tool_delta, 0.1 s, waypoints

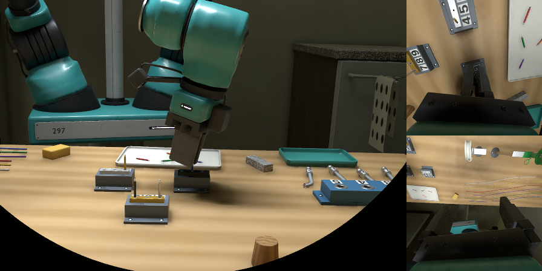R -384 -78 623, 0 100 0, -96 0 -27, 94. L -22 193 652, -23 97 9, 37 0 93, 8. Camera 1067, 1 24 97, 100 -3 0

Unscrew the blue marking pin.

R500500500 L500502501496500516501
